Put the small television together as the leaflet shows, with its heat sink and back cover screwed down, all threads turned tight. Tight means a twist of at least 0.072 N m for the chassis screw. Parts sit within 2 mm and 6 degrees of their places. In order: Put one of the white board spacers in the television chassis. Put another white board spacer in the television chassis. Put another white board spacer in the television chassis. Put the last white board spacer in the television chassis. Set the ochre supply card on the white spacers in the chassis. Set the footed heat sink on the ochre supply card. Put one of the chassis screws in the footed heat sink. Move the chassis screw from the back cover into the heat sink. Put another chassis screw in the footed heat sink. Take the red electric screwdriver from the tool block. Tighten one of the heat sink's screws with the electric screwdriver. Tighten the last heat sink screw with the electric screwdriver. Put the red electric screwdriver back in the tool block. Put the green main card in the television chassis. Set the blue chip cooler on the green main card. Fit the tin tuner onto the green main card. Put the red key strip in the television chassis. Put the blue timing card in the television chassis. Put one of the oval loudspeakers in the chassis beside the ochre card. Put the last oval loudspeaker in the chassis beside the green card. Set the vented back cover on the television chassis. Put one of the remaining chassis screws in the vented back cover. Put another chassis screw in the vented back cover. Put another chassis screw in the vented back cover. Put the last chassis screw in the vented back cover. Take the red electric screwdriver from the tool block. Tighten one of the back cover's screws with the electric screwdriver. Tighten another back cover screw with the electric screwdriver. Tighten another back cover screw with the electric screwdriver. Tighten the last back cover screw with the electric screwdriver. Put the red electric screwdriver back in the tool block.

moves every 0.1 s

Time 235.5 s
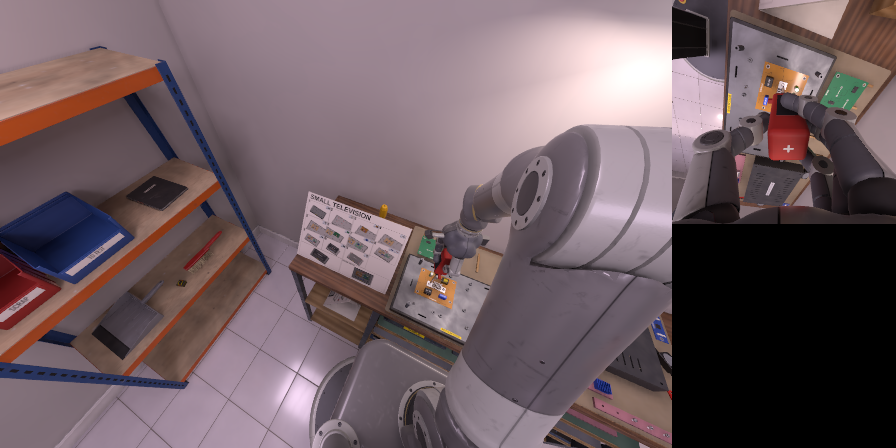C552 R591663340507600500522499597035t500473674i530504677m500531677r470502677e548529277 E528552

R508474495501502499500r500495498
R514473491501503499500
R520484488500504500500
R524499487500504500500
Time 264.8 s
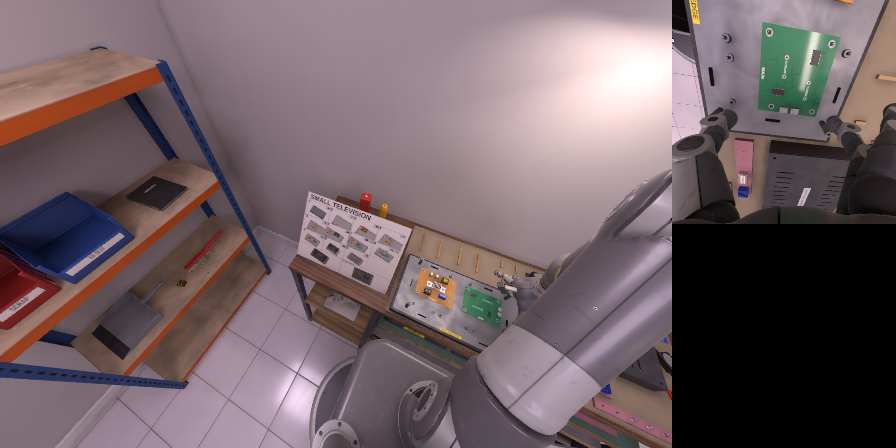C552 R646696310501600502535498594122t500424676i530625657m500569678r470625657e593546286 E528552

R520493483500488500500t500507500m500487500
R521494482501487500500t500507500m500488500
R523495480502486500500t500508499m500488500
R522496480502486500500t500508500m500488499
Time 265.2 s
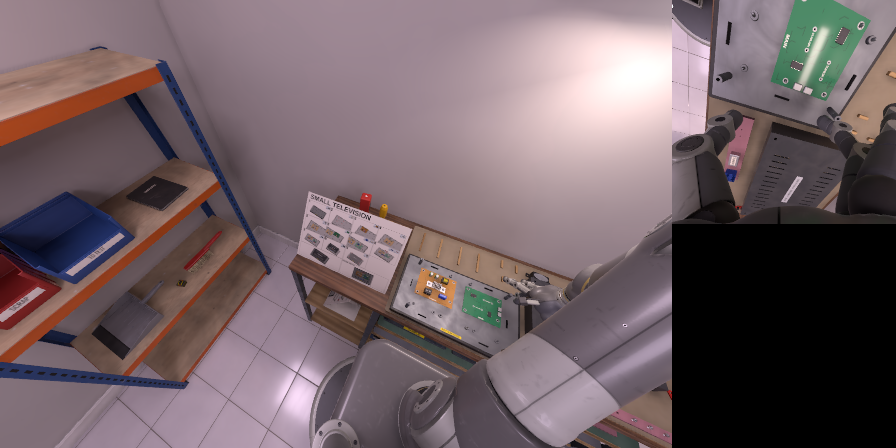C552 R655693302501600503515497599100t500432676i530625657m500555678r470625657e599546278 E528552

R521497481501486500500t500509500m500488495
R521498482501485500500t500509500m500488490
R520498483501485500500t500510500m500486484
R520499482501486500500t500510500m500488487
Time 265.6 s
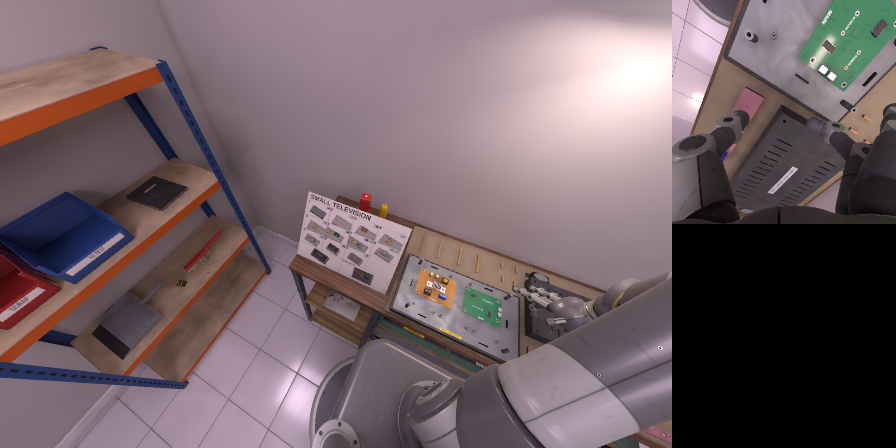C552 R665692294500600505492495600074t500441676i530625657m500539668r470625657e605547270 E528552

R519500483502486500500t500510500m500491492
R519500483502485500500t500511494m500498497
R520499483501485500500t500512489m500497499
R519500483501486501500t500512485
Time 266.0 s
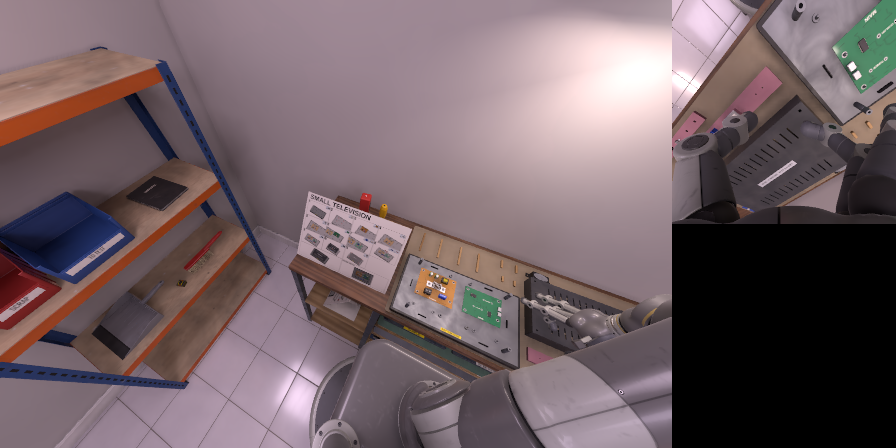C552 R673692286498600507469493595053t500454672i530625657m500531660r470625657e611549262 E528552

R519501483501486501500t500513486
R520502483501486500500t500510493m500498499
R520502483501486500500t500504502i500496504m500489496r500497503
R520503483501485500500t500496502i500500501m500501500r500500499
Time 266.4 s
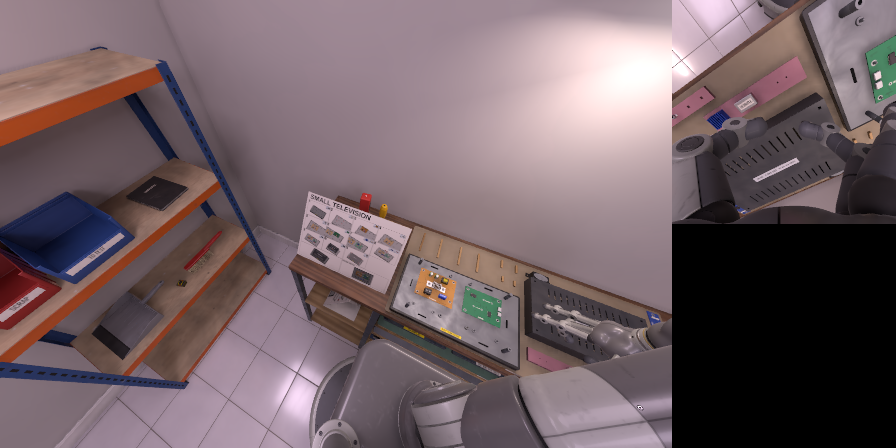C552 R682692278495600508449491586037t500467660i530624657m500527659r470624657e617554255 E528552

R520504483501485501500t500498498m500502501r500500499
R521505482501486501500t500500496i500501499
R521507482501486501500t500503497r500502499
R520508483501486500500
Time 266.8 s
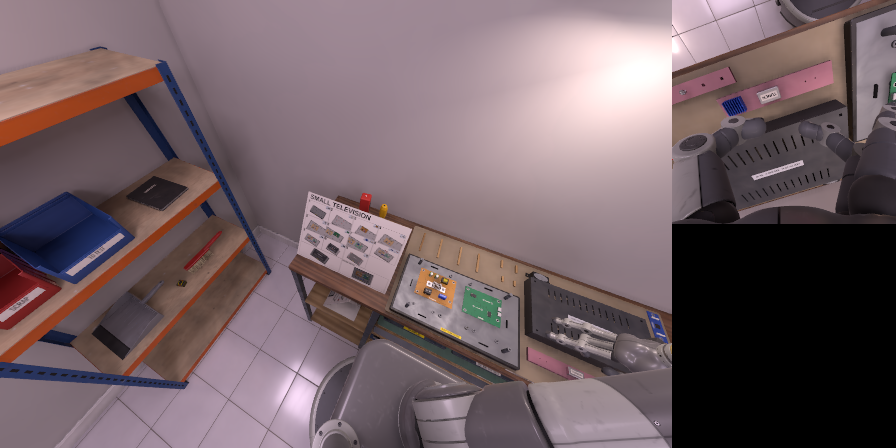C552 R691695270491599508431488572039t500466658i530623659m500529660r470625656e624561249 E528552

R519509484501488500500t500503500m500499500
R517509485501489500500t500502500i500502498m500501500
R516510486500490500500
R514510488500492500500i500503497m500501500
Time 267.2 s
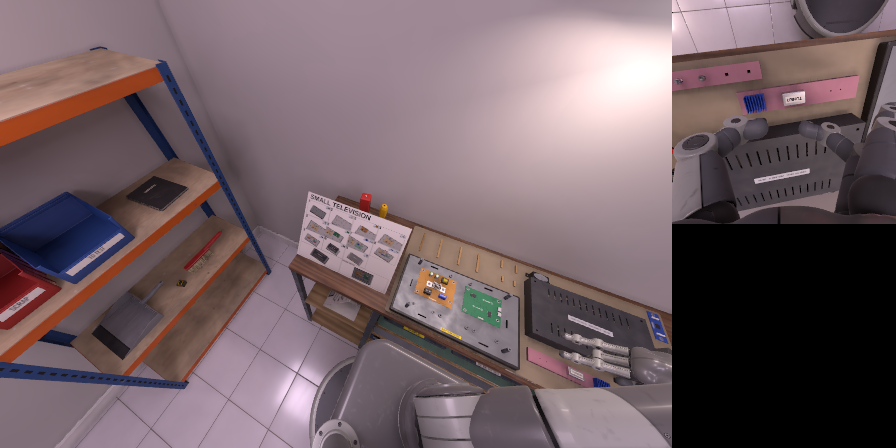C552 R699699263490599507419487558037t500468658i530622659m500529660r470624657e630569244 E528552

R512510490500493501500
R511510491500494500500
R509509492500495500500
R507508493500495500500
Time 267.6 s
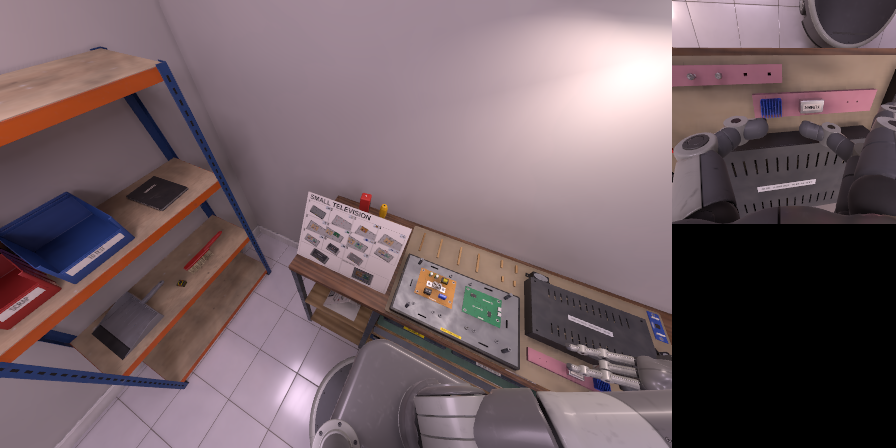C552 R703703259488599506414486550038t500468658i530622659m500529660r470624658e634576242 E528552

R507506495500496500500
R505505496500498500500
hold
hold
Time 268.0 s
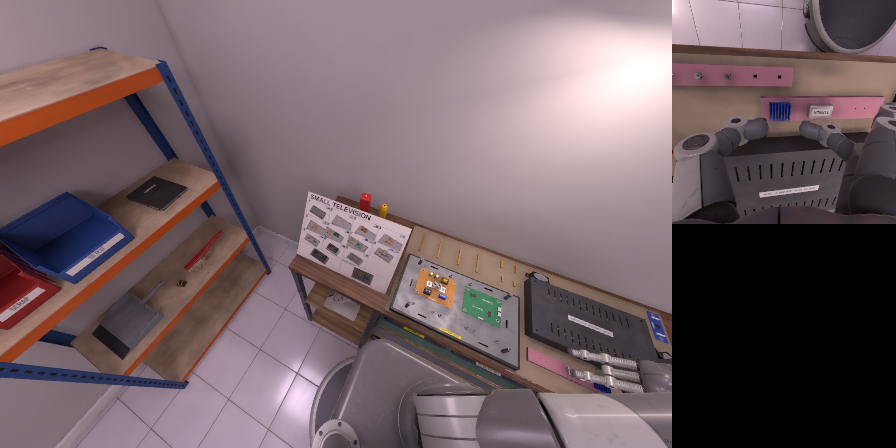C552 R706705257487599506412486546038t500468658i530622659m500529660r470624658e635579241 E528552

hold
hold
hold
hold
R500507500
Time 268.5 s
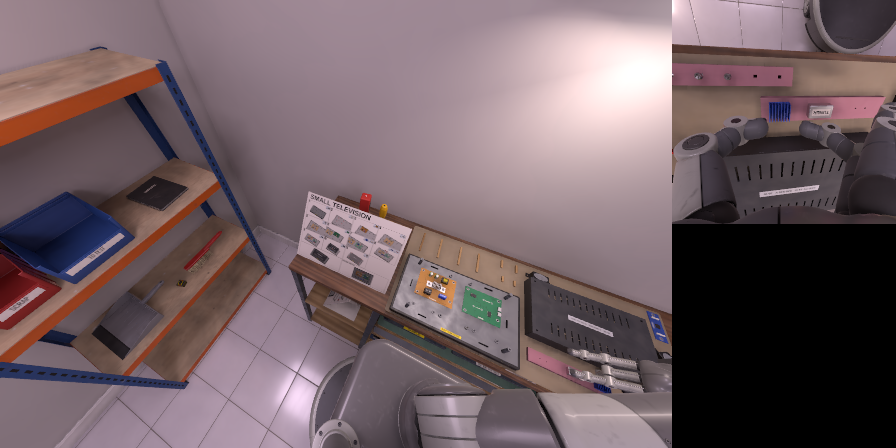C552 R706705257487599506412486546038t500468658i530622659m500529660r470624658e635579241 E528552

R501513500500499500500
R501516501
R501514501
R500512500
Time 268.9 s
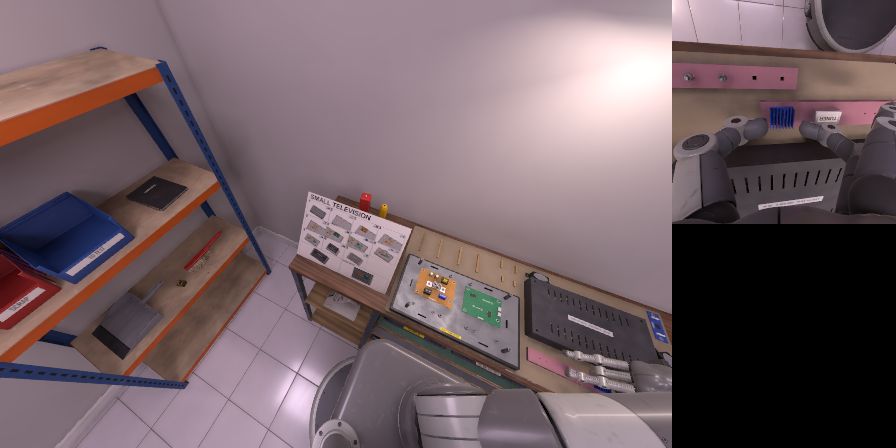C552 R706712258487599506412486546038t500468658i530622659m500529660r470624658e637583241 E528552

R500508500
R500504500
hold
hold
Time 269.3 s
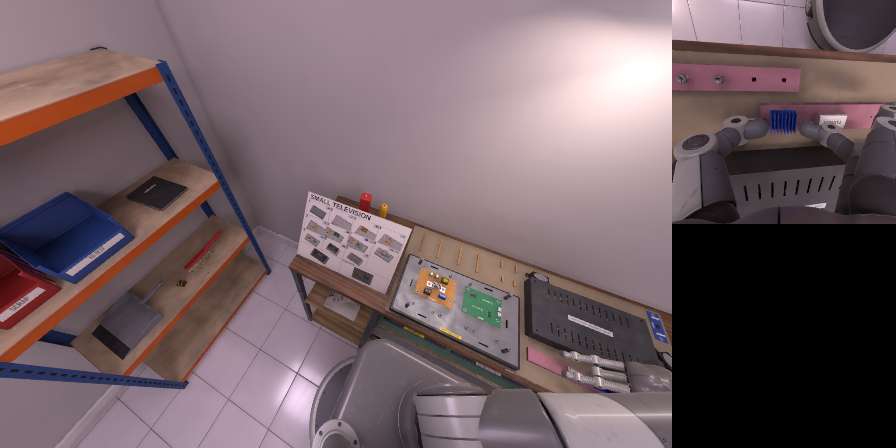C552 R706714258487599506412486546038t500468658i530622659m500529660r470624658e638585241 E528552

Rt500504500i500502498m500496500
Rt500505500m500495500
Rt500505500
Rt500504500i500503497m500495500
Rm500495500
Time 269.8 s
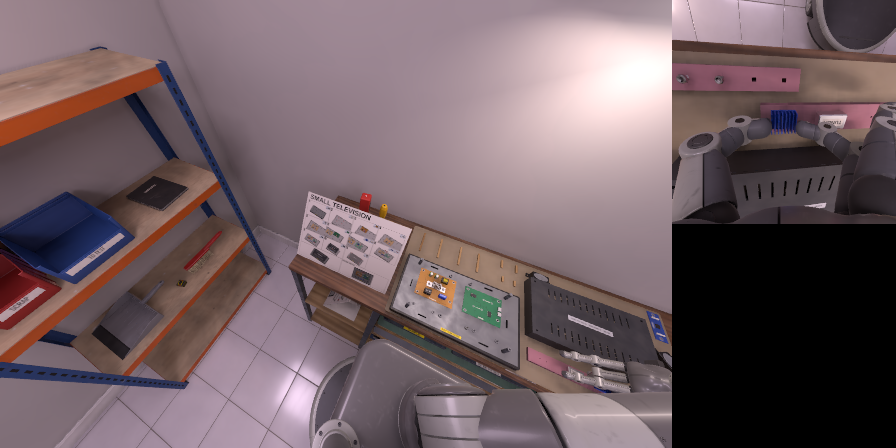C552 R706714258487599506412486546028t500473658i530621660m500524660r470624658e638585241 E528552

Rt500503500m500495500
Rt500499499i500503497m500499499
Rt500500499i500501499m500497498r500497502
Rt500501499i500499501m500496498r500495504
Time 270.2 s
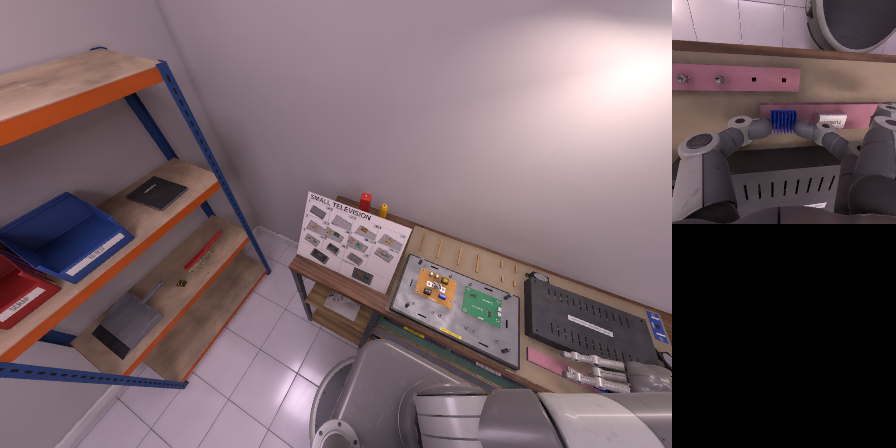C552 R706714258487599506412486546027t500473658i530620661m500523660r470621660e638585241 E528552

Rt500502499i500498502r500495504
Ri500498501r500499501
Ri500498501r500501499
Ri500499501
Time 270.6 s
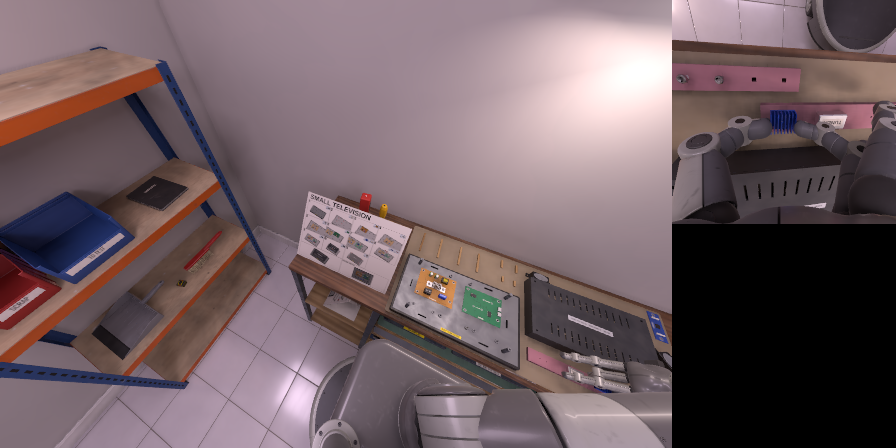C552 R706714258487599506412486546026t500473658i530617663m500523660r470616664e638585241 E528552

R500499500i500495504
R500492500r500498501
R498484501500501500500i500499501r500496503
R492479506500507500500i500501499r500496503e490478506
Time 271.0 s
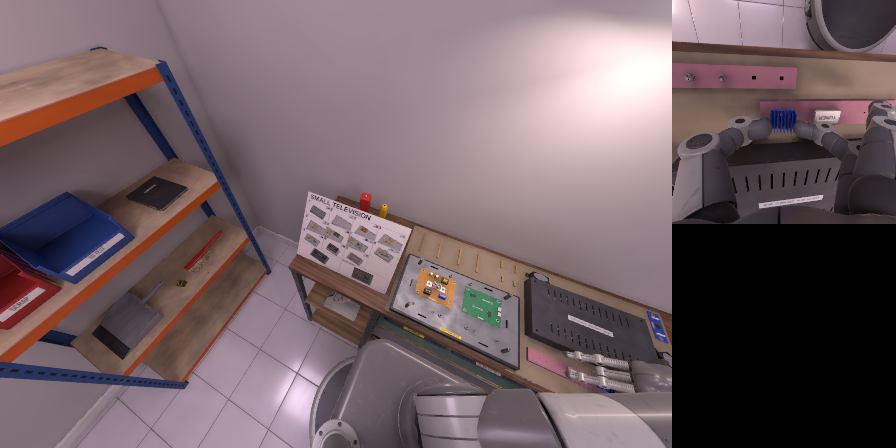C552 R705709258488599506413486547026t500473658i530614666m500523660r470614666e636582241 E528552

R485478511500514500500r500496503
R479478516500521500500i500501499r500498501
R475479518500527500500i500499501
R473482520500530500500
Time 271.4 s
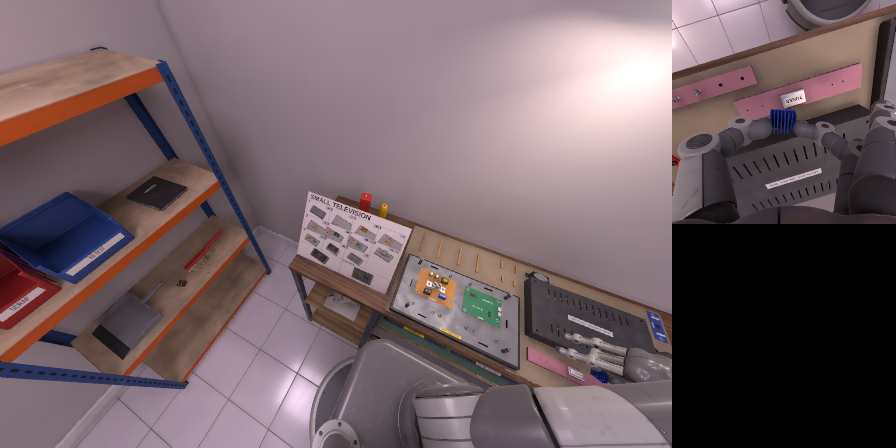C552 R696700266491599510435487575026t500473658i530615665m500522660r470611667e630568245 E528552

R472487521500532501500i500498501r500499500
R473491521500532501500i500502499
R473493520500532501500
R474495519500531501500i500499500
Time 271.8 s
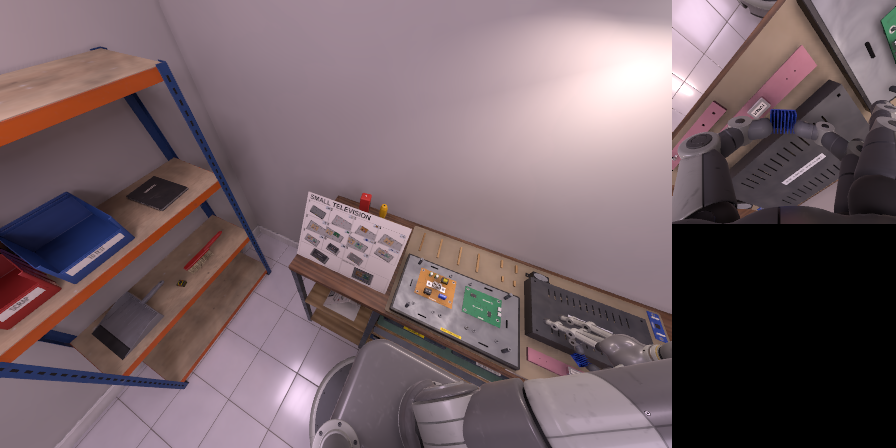C552 R684696275497599513479486597026t500473658i530616665m500522660r470610668e621557252 E528552

R474497519500531500500
R475498519500532500500
R476498518500532500500i500497502
R476498518500531500500
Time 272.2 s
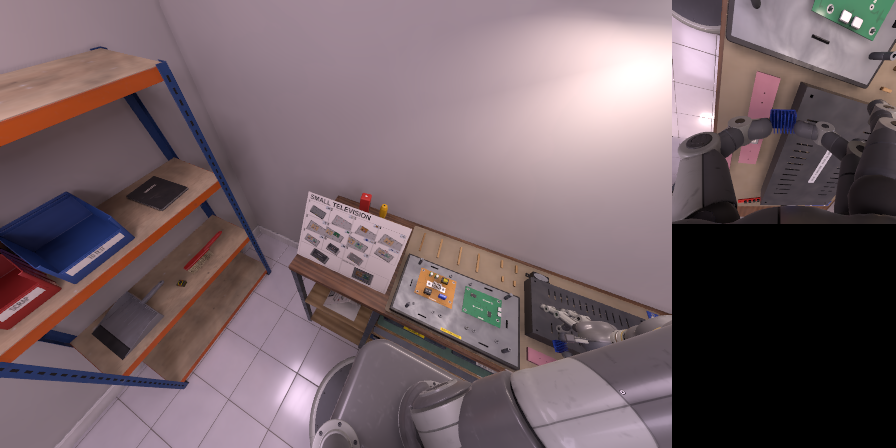C552 R673695283504599513527486595026t500473658i530611667m500522660r470610668e612550261 E528552

R476499518500531500500
R476500519500532500500e477492529
R476500519500532500500e475494532
R475501519500531501500
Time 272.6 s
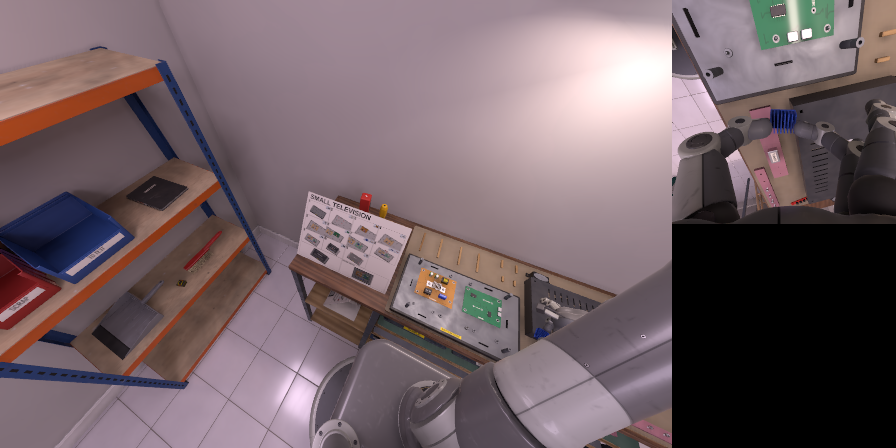C552 R664695290509599511565486575026t500473658i530610668m500522660r470610668e602546273 E528552

R475501519500532501500
R475501519499532500500
R475502520499532500500
R474503521500532500500
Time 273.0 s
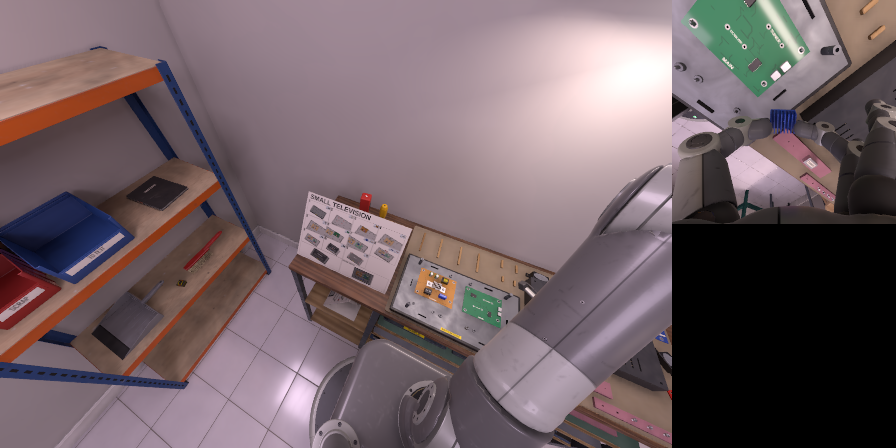C552 R652696300513599504595487529026t500473658i530610668m500522660r470610668e590545287 E528552

R473504521500532500500
R472506522499532500500
R471508523499531500500
R471509523500529500500
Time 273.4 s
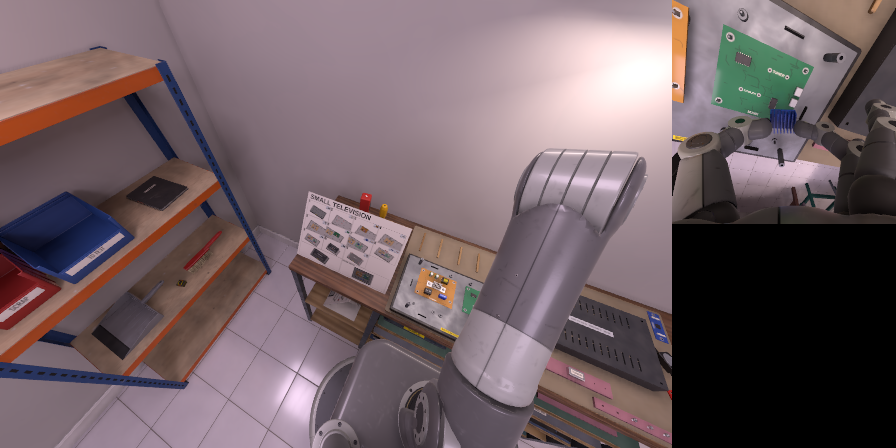C552 R640699309513599497597486481026t500473658i530610668m500522660r470610668e574550303 E528552

R473510521500526500500
R478510517500520500500
R484508514500513500500
R492504507500507500500
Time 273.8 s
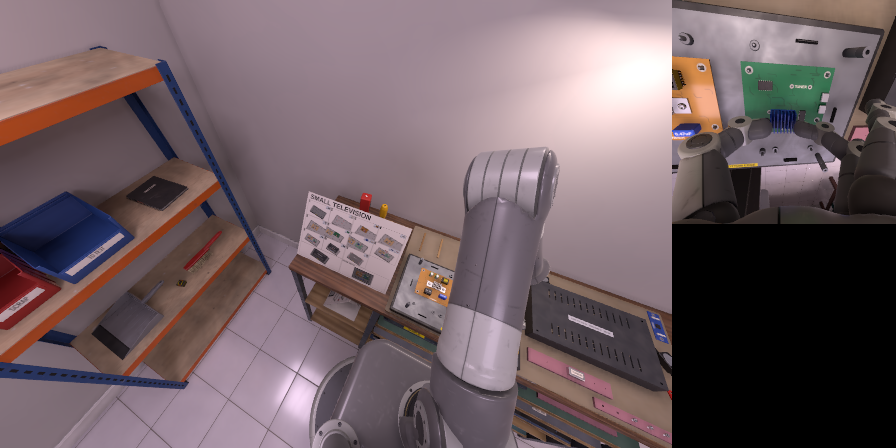C552 R631702317512599494588486455026t500473658i530610668m500522660r470610668e562556313 E528552

R498501502
hold
hold
hold
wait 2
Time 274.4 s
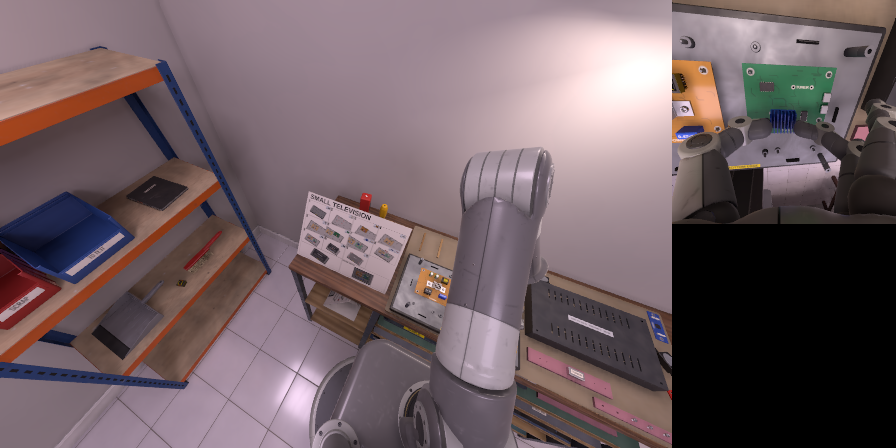C552 R631703317512599494588486455026t500473658i530610668m500522660r470610668e561557314 E528552

R500502499501500502500
R499504499502500504500
R500504499502500505500
R500504499502500504500
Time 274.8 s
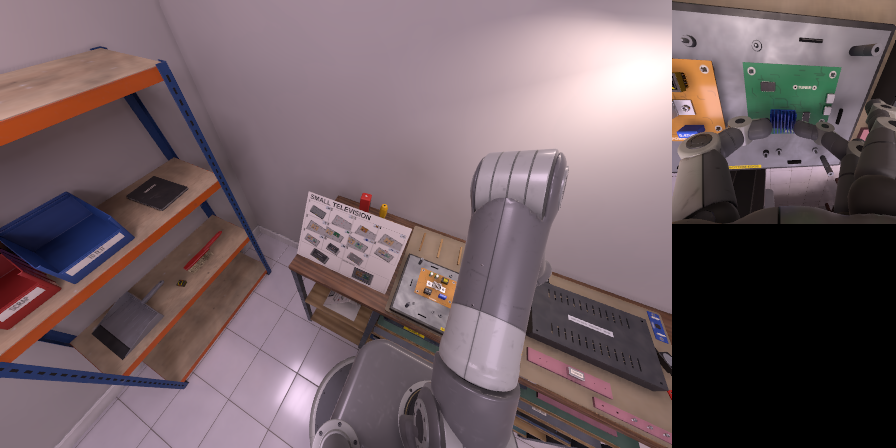C552 R630704317507600496589492455026t500473658i530610668m500522660r470610668e566556312 E528552

R500504499
R500503500
R500502500
hold
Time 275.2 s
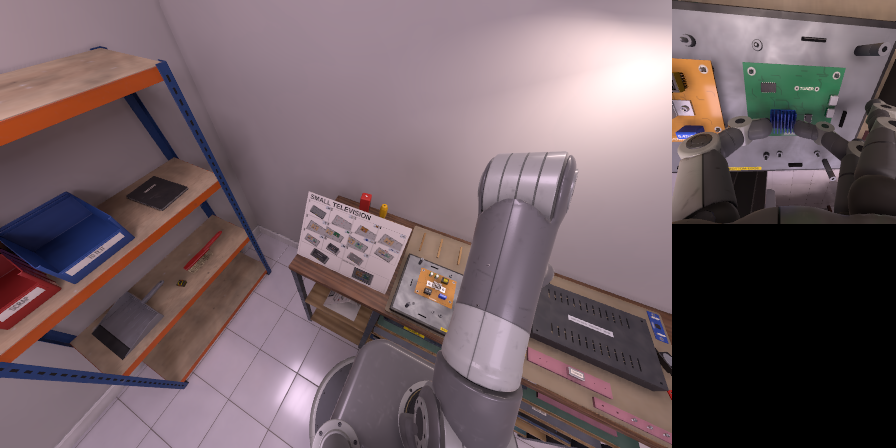C552 R631705317506600497589493455026t500473658i530610668m500522660r470610668e568557312 E528552

hold
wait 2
R500501500
R500503500
R500504500
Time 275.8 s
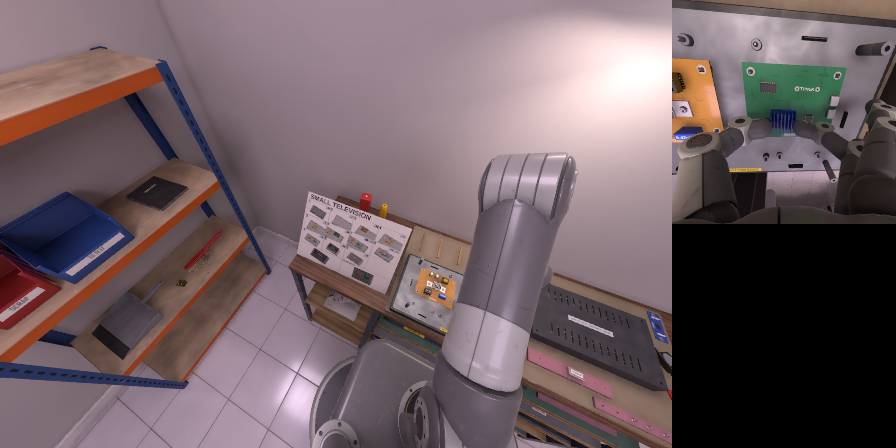C552 R631706317506600497589493454026t500473658i530610668m500522660r470610668e568557312 E528552

R500505500
R500505500
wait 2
Rt500501500
Rm500498499
Rt500499500m500501500
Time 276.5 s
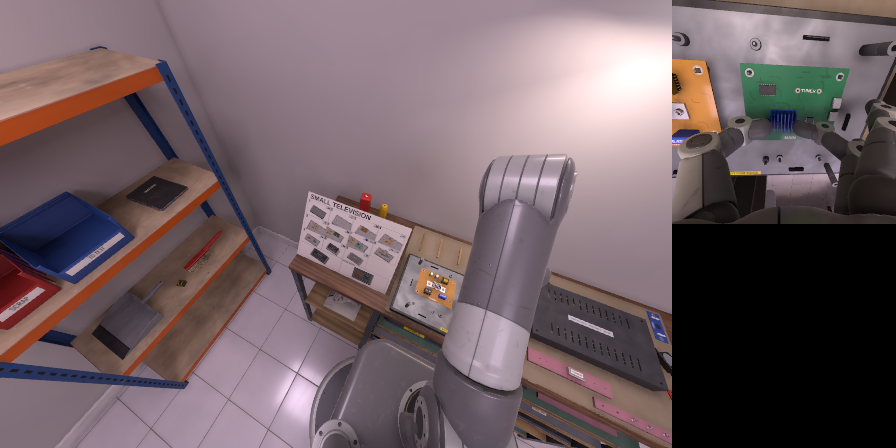C552 R631708317506600497589493454026t500473658i530610668m500523660r470610668e569558313 E528552

Rt500498500m500502500
Rt500496500m500504500
Rt500494500i500503498m500507500r500503498
Rt500496500i500509494r500509494
Ri500511492r500510493
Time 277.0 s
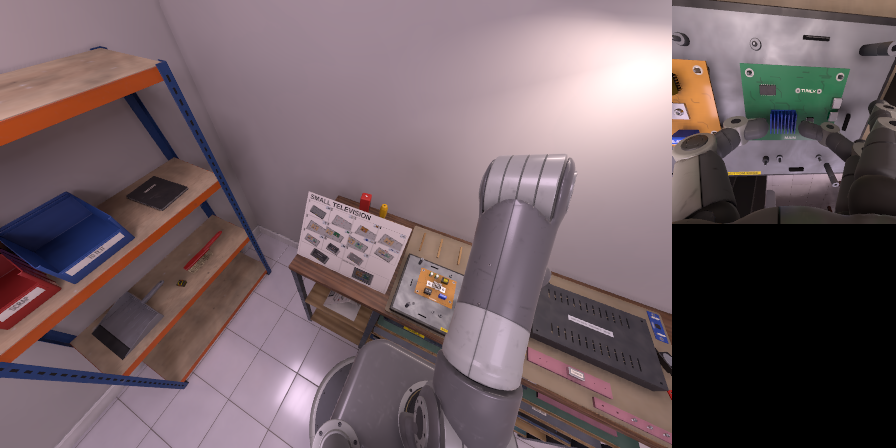C552 R631708317506600497589493454037t500468658i530615665m500529660r470615664e569558313 E528552

Ri500510492m500502500r500509493
Ri500507494r500507495
Rr500505496
hold
Rr500501499
hold
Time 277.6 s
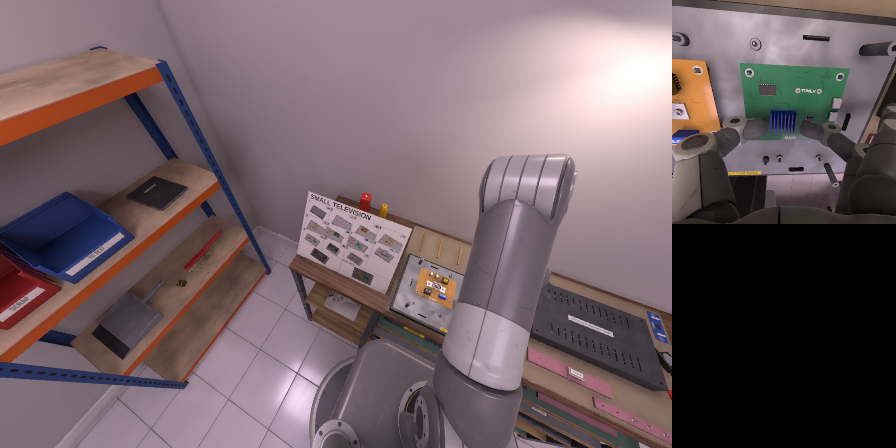C552 R631708317506600497589493454039t500467658i530624658m500530660r470624657e569558313 E528552

hold
R503488498t500498500m500503500e494495498
R508478493
R520478483
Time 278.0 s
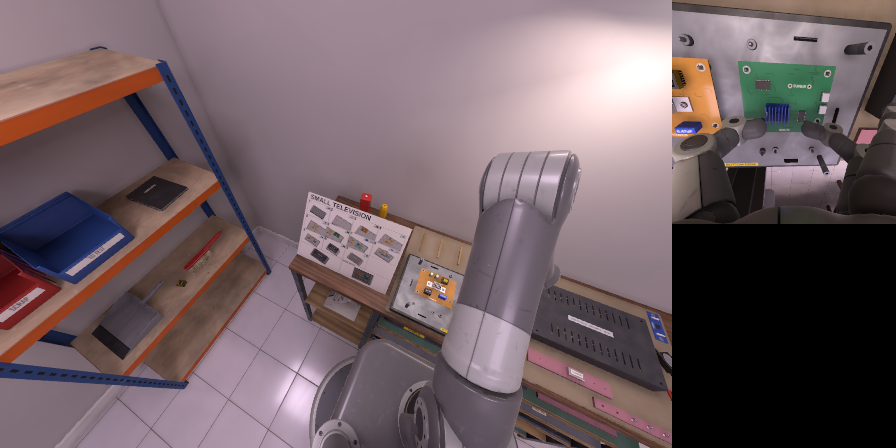C552 R633702314506600497589493455043t500466658i530624658m500532660r470624657e568556311 E528552

R533484471
R543490464500501501500t500499500
R547494461
R548497460500500501500
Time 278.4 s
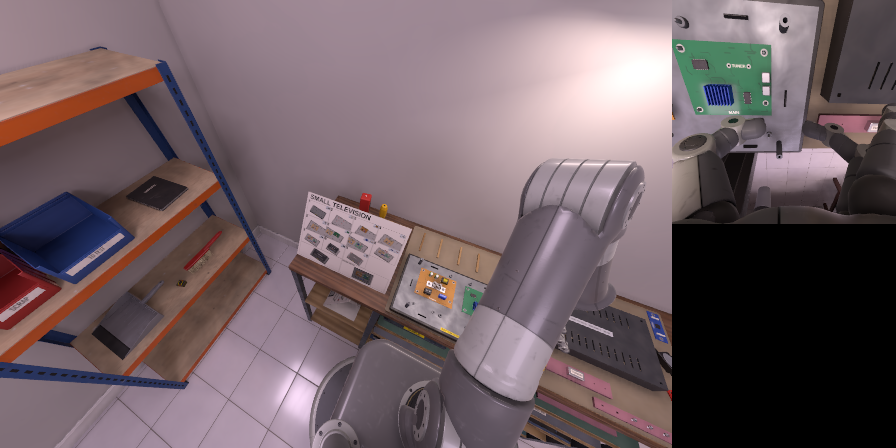C552 R652698298505600497589494454044t500466658i530624658m500533660r470624657e581554305 E528552

R548499459501500501500
R549501459
R548503460
R544506463500500500500e536518486
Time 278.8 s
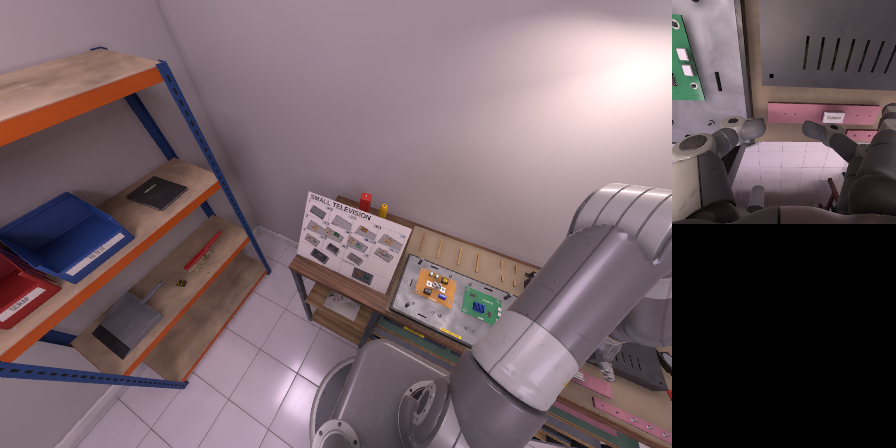C552 R673699280503600498589496454044t500465658i530624658m500533660r470624657e599559297 E528552

R540508466e533520486
R534511471e529519486
R528512476e525518487
R522511482e520515489
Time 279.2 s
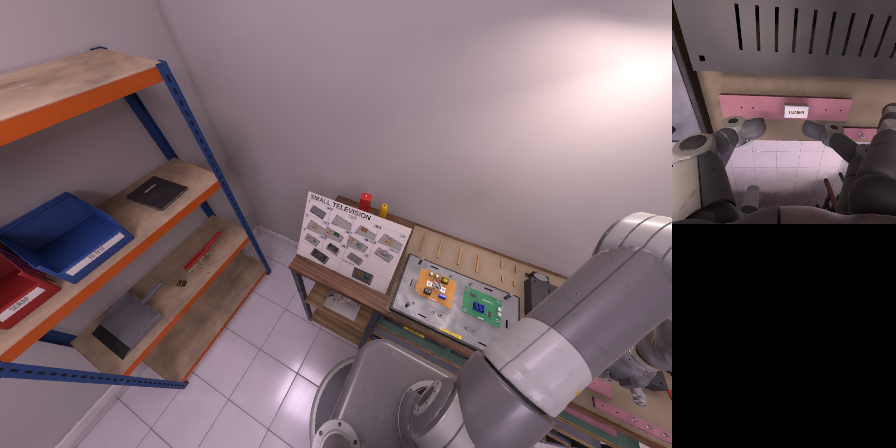C552 R687703268503600498589497454044t500465658i530624658m500533660r470624657e613568290 E528552

R516510487e515512492
R508506493e508507496
Re502502499
R499500500500500500500
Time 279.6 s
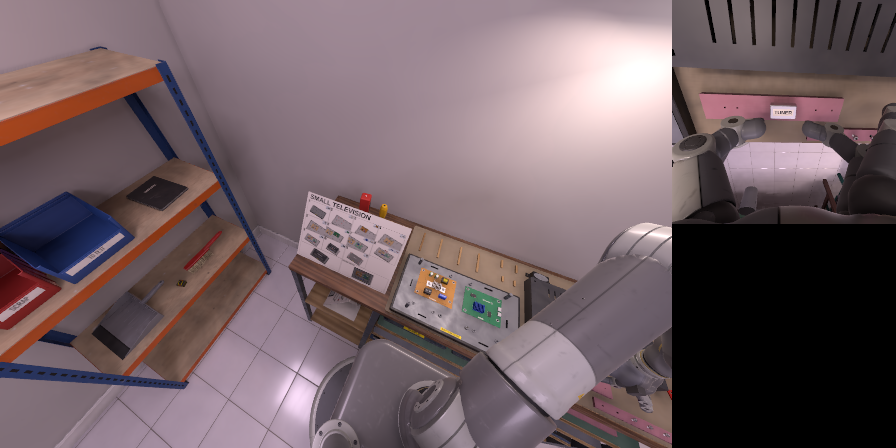C552 R690706265503600498589496454044t500465658i530624658m500533660r470624657e617572288 E528552

hold
hold
hold
R500499500
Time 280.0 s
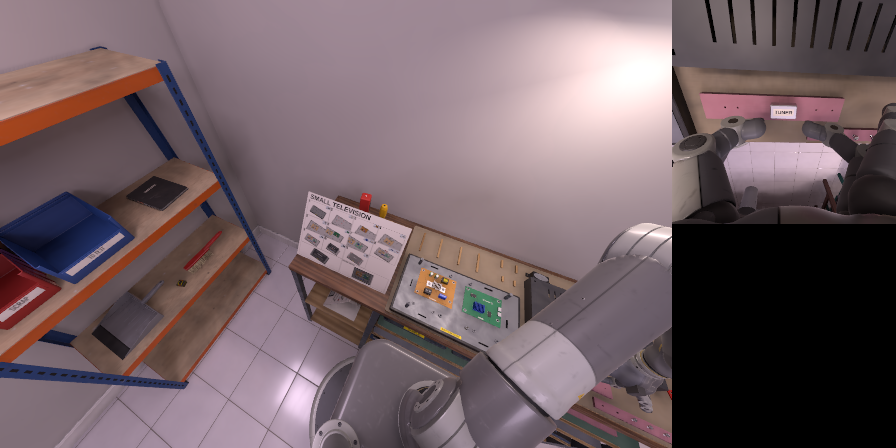C552 R690706265503600498589496454044t500465658i530624658m500533660r470624657e617572288 E528552

hold
hold
hold
R501507500
R502514501
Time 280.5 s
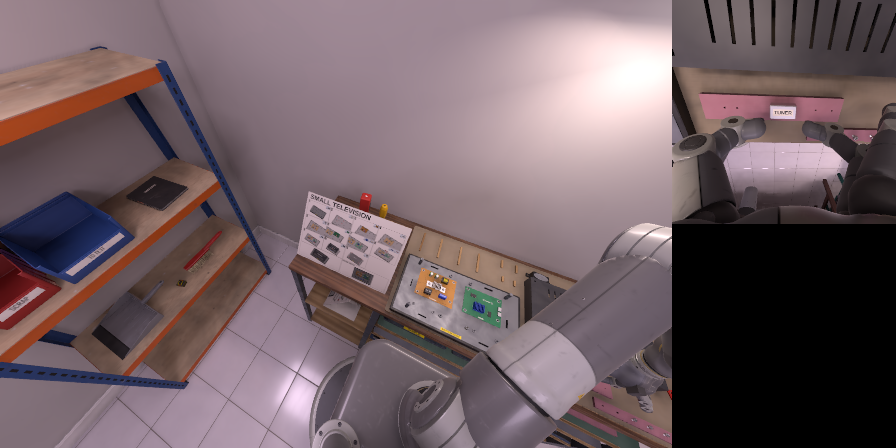C552 R691707265503600498589496454044t500465658i530624658m500533660r470624657e618573288 E528552

R502516501
R501514501
R500512500
R500508500
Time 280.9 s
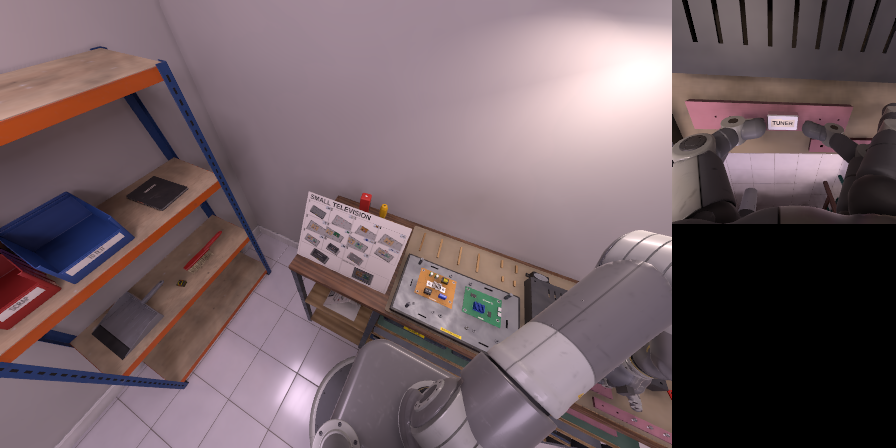C552 R691713266503600498589497454044t500465658i530624658m500533660r470624657e620577288 E528552

R500504500
hold
hold
Rt500506500m500496500
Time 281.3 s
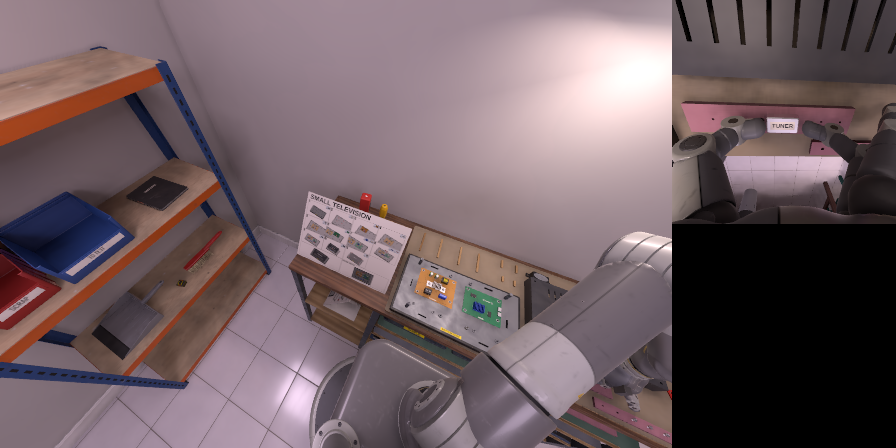C552 R691714266503600498589496454044t500465658i530624658m500533660r470624657e620577288 E528552

Rm500495500
Rt500506500m500495500
Rt500499500m500495500
Rm500495500
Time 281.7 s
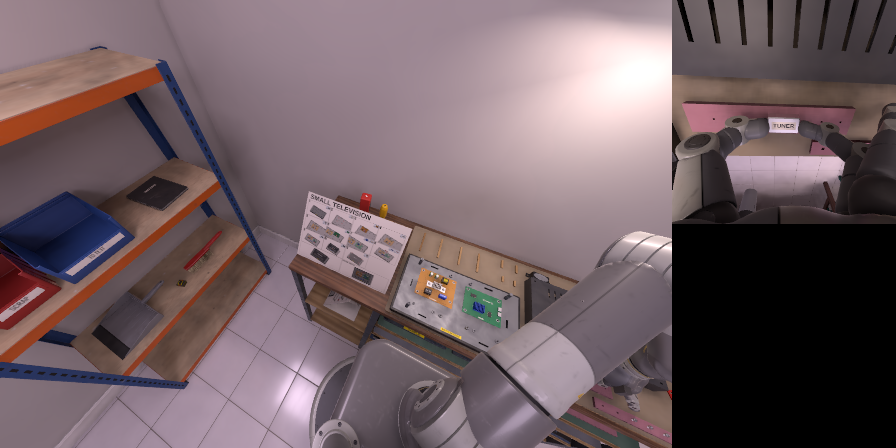C552 R691714266503600498589496454035t500469658i530624658m500527660r470624657e620577288 E528552

Rm500498500
Rt500502499i500498501m500498499r500498502
Ri500495505r500493506
Rt500504499i500493506m500498499
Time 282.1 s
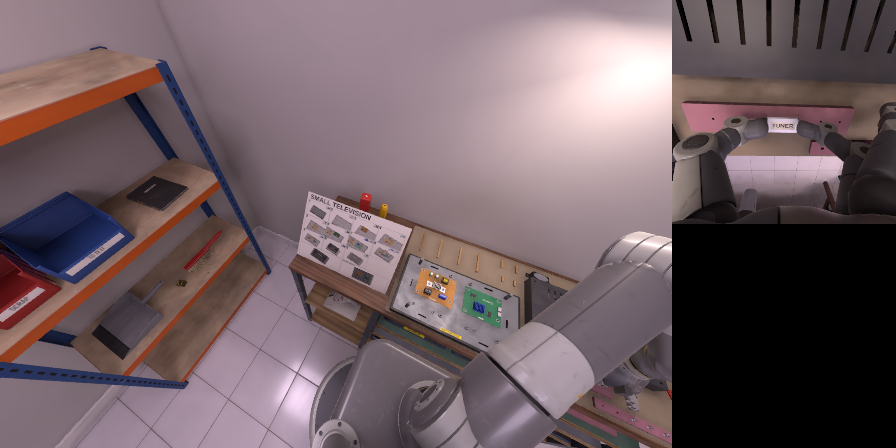C552 R691714266503600498589496454034t500469657i530622659m500526660r470623659e620577288 E528552

Ri500493506r500493506
Ri500494505r500494504
Rr500495503
Rr500497502
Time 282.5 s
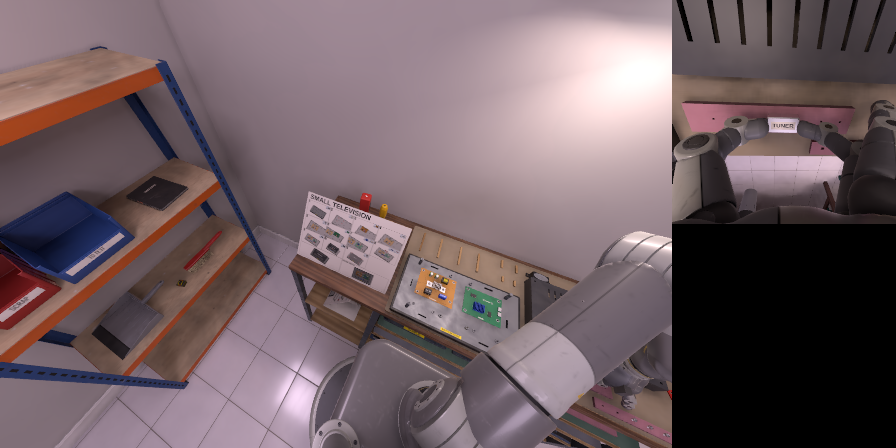C552 R691714266503600498589496454034t500469658i530615665m500526660r470613666e620577288 E528552

R500500500r500497502
R500494500i500501499
R499486501
R494478507
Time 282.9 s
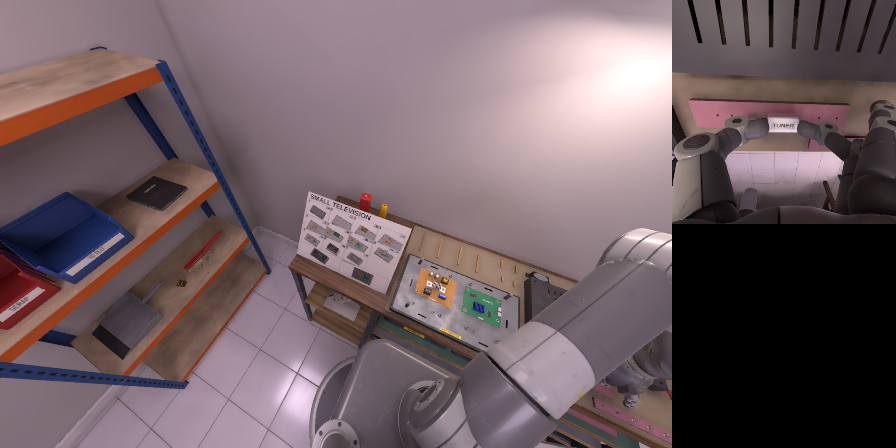C552 R691710266503600498589496454034t500470658i530615665m500527660r470611667e619575288 E528552

R487473515i500498501m500497499r500499501
R479472525
R472473533i500497502
R466480539i500497502
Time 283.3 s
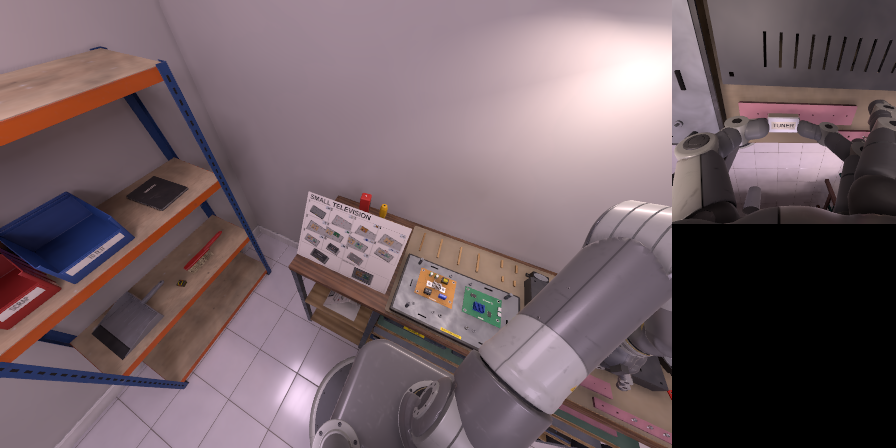C552 R682699276504600499589496454034t500470658i530613666m500527660r470611668e608565293 E528552

R463488543e464485522
R462495544e465490522
R461499545e466493520
R462501544e467495519
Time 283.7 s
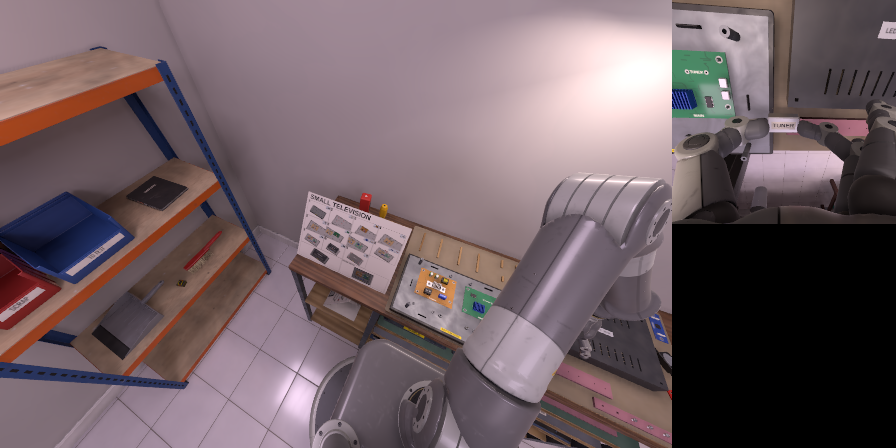C552 R664696298504600498589496454034t500470658i530611668m500527660r470611668e592559302 E528552

R463503543e469498518
R466506539e473501516
R470509534e478503514
R475510529e483505512
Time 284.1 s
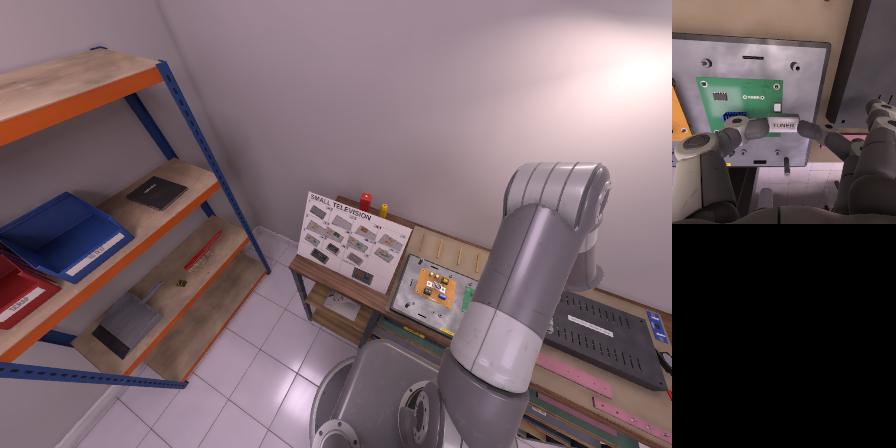C552 R650699315503600498589496454034t500470658i530611668m500527660r470611668e579559310 E528552

R480511524e487506511
R484510519e490506508
R488508514e493505506
R493505507
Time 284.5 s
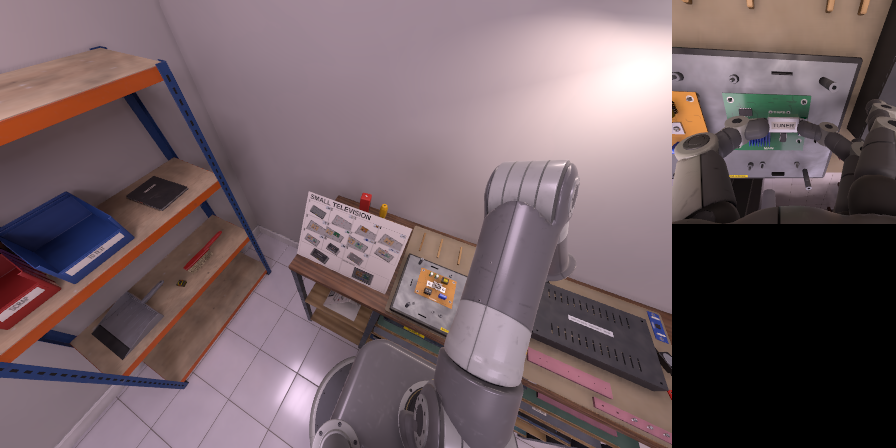C552 R643703322503600498589496454034t500470658i530611668m500527660r470611668e574562314 E528552

hold
R500500500
hold
hold
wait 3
